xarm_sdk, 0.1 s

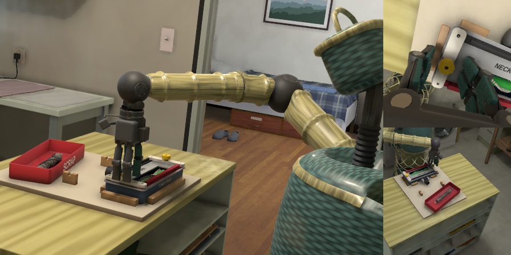R 663 120 94, -1 0 -100, 49 -87 0, 51. Camera -547 1063 575, 70 -68 -22, -67 -73 11
arm.set_servo_cartesian([662.9, 119.8, 93.7, -179.8, 0.7, 29.6])
arm.set_gripper_position(390)

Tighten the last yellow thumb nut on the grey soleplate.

arm.set_servo_cartesian([662.2, 120.1, 94.0, -179.3, 0.3, 53.1])
